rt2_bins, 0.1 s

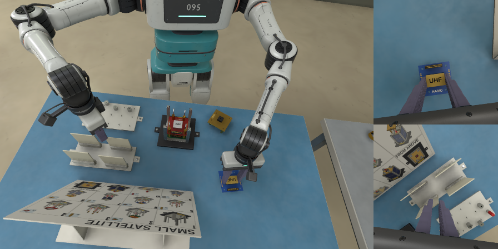R 499 -337 992, 0 0 -100, -83 -56 0, 16. L 658 116 868, 17 0 -99, -2 -100 0, 45. Base. Camera 834 -138 1603, -50 13 -86, 12 99 8

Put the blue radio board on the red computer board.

0 128 128 128 128 128 128 224 128 128 131 128 128 128 186 128 128 128
